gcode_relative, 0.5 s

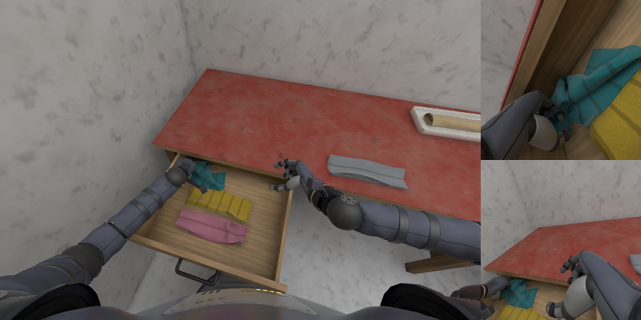R 431 -110 911, 28 72 -64, 95 -29 9, 40, tips 15 9 125, 15 84 126, 7 44 74, -10 40 66, -22 39 60. L 566 237 690, 14 35 -93, -95 33 -2, 5, tips 16 -33 123, 16 -63 124, 7 -44 72, -10 -40 65, -21 -39 58. Base. Head 0 54. Camera 123 0 1426, 58 0 -81, 0 -100 0

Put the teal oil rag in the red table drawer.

T1 G91 G1 X0.0 Y0.0 Z0.0 A0.0 B0.0 C0.0 S39.4
T2 G91 G1 X1.2 Y1.9 Z-6.0 A0.3 B-0.2 C-0.2 S12.9
T2 M100 (thumb) -0.5 4.8 0.9
T2 M100 (index) -0.5 -3.3 1.0
T2 M100 (middle) -1.0 -0.3 2.2
T2 M100 (ring) -0.5 0.0 1.9
T2 M100 (little) 0.5 0.0 1.8
